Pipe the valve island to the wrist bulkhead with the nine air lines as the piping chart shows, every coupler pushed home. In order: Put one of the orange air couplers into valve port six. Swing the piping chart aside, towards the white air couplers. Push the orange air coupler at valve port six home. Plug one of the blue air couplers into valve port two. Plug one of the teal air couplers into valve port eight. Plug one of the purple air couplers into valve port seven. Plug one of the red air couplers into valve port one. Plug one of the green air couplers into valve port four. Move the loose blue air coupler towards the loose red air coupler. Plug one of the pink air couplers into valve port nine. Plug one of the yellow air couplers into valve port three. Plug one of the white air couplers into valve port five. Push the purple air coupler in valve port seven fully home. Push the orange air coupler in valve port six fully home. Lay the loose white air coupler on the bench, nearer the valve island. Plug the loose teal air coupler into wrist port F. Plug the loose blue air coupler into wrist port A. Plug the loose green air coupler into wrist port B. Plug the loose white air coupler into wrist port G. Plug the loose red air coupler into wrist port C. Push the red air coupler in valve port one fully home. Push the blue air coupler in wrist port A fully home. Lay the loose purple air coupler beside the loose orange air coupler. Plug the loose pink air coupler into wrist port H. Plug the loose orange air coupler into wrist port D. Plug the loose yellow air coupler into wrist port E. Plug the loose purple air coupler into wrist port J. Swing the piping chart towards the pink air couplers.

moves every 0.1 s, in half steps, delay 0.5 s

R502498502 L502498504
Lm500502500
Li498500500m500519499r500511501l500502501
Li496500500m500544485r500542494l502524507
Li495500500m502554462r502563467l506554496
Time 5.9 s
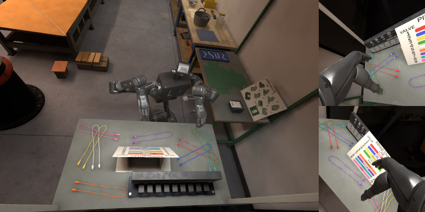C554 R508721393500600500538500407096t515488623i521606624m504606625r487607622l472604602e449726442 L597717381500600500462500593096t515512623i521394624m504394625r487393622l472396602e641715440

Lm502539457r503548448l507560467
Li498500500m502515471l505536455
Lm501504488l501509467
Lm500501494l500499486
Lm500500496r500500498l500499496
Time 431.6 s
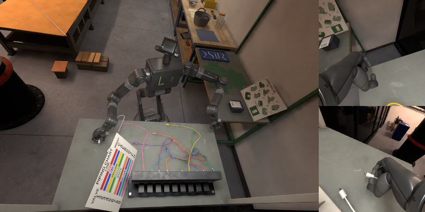C554 R427790356504593464401500490002t518534606i518557608m506545563r490543556l478542551e439771450 L665774396494593464402488486014t517473606i517432608m506456574r490459566l479461560e672713481

R508386531470510517500t501514493i503486492e487484492
R510388530468512517500t502515492i502485491e487480486
R510388528468512517500e485476480
R510388528469510515500e485470474
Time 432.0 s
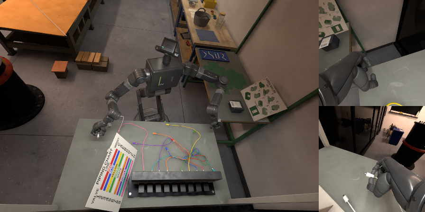C554 R428768359493587452401490496002t518534606i519557608m506545563r490543556l478542551e436768449 L665774396494593464402488486014t517473606i517432608m506456574r490459566l479461560e672713481

R509386526469508515500i503486491e486468467
R508386523469508515500t502514492i503487492e507486453
R507388521469508515500t502512493i502489493e528500440
R508386518468508513500t502514492i503487492e532496432
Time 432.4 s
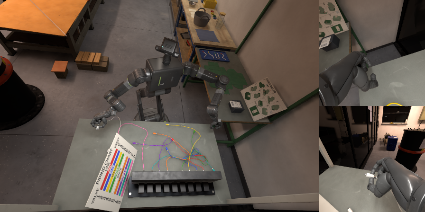C554 R429746365480574436402479506001t517534606i519556608m506545563r490543556l478542551e433765448 L665774396494593464402488486014t517473606i517432608m506456574r490459566l479461560e672713481

R508386516468508513500t502515492i502486491e522478433
R505384515470508512500e510464437
R505386513470506512500t502511494i502489494e518464435
R505386513470506510500t502510495i502491495e532468428
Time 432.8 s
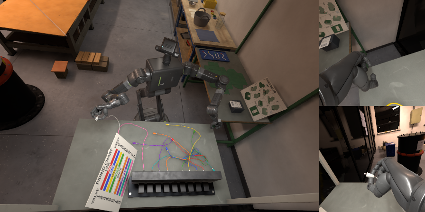C554 R430724369469556424406471517001t518534606i519556608m506545563r490543556l478542551e432760441 L665774396494593464402488486014t517473606i517432608m506456574r490459566l479461560e672714481

R505388513470504510500t501507496i501493496m500501499l500501499e547472422
R504386511470504510500t501509496i501491495e556470422
R506386511470504510500t502511495i502489494e564466421
R506386511468504511500t502512494i503488493e566460427
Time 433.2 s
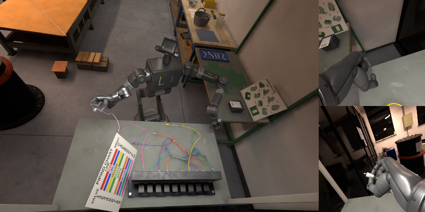C554 R431701372460537416410468529001t518534606i519556608m506545563r490543556l478542551e436757428 L665774396494593464402488486014t517473606i517432608m506456574r490459566l479461560e672713481

R506386511468504511500t502514492i502486491m500499501e544448443
R504384511468504511500t502515491i501485490l501499501e517438458
R502386512470502510500i503486491e502432470
R503388514470502510500e500430477
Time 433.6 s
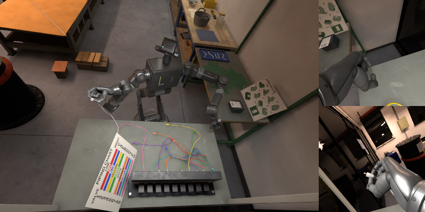C554 R431678375456517412413469538002t518534606i518557608m506546562r490543555l478542550e444750413 L665775396494593464402488486014t517473606i517432608m506456574r490459566l479461560e672713481

R504388511470500510500e504430480
R504386511468500511500e510434480
R506386511468500511500e514434480
R506388511470500510500e519436481
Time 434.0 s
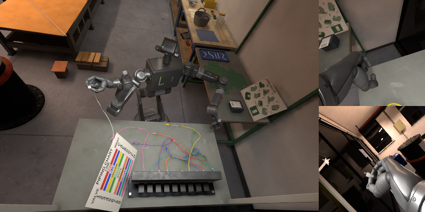C554 R432655376452496412416472547001t519534606i519556608m506545563r490543555l478542550e453739401 L665775396494593464402488486014t517473606i517432608m506456574r490459566l479461560e672713481

R505406509474498509500e516448486
R503430508479498507500e512462492
R501462504e507482496
Re502492499
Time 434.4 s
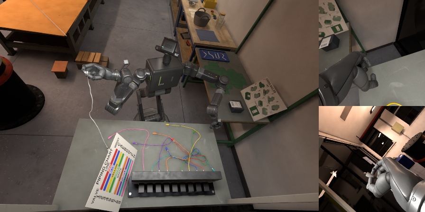C554 R433632379452475416419477553001t519534606i519557608m506545563r490543556l478542551e454725396 L665774396494593464402488486014t517473606i517432608m506456574r490459566l479461560e672713481

Rt501511495i502489494
Rt501506497i501493496m500501499l500501499
R501498502
hold
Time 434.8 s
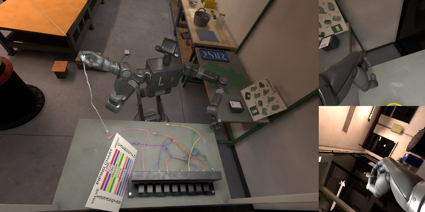C554 R433613381454459422420482557001t519534606i519557608m506545563r490543556l478542551e457714393 L665775396493593464402488486014t517473606i517432608m506456574r490459566l479461560e672714481

Rl500499500
hold
hold
hold
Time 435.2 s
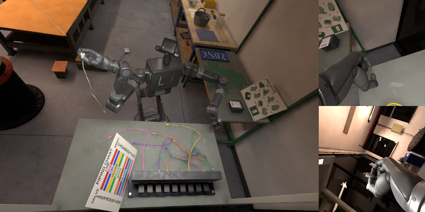C554 R433611381454457422420482557002t519534606i520557608m506545563r490543556l478542551e457713393 L665774396494593464402488486014t517473606i517432608m506456574r490459566l479461560e672713481

hold
hold
hold
hold
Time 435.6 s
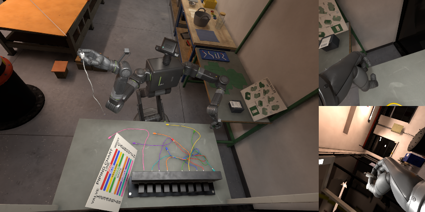C554 R433611381454457422420482557002t519534606i518557608m506546562r490543555l477542550e457713393 L665775396493593464402488486014t517473606i517432608m506456574r490459566l479461560e672713481

hold
hold
hold
hold
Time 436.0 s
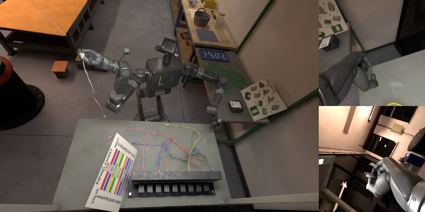C554 R433611381454457422420482557002t519534606i518557608m506546562r490543555l477542550e457713393 L665775396493593464402488486014t517473606i517432608m506456574r490459566l479461560e672713481

hold
hold
hold
hold
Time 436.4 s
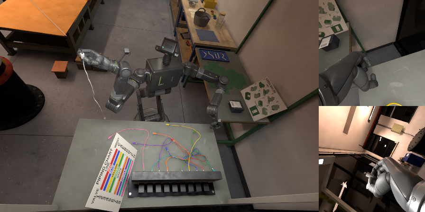C554 R433611381454457422420482557002t519534606i518557608m506546562r490543555l477542550e457713393 L665775396493593464402488486014t517473606i517432608m506456574r490459566l479461560e672713481

hold
Rt499506497m500499501
hold
hold
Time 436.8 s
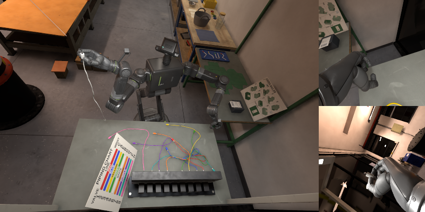C554 R433611381454457422420482557002t519534606i518557608m506546562r490543555l477542550e457713393 L665775396493593464402488486014t517473606i517432608m506456574r490459566l479461560e672713481

hold
hold
hold
hold
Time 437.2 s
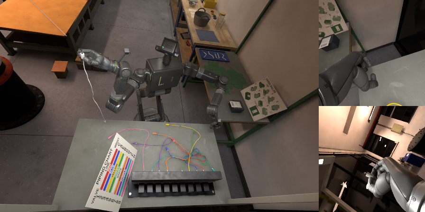C554 R433611381454457422420482557002t519534606i518557608m506545562r490543555l477542550e457713393 L665775396493593464402488486014t517473606i517432608m506456574r490459566l479461560e672713481

hold
hold
hold
hold
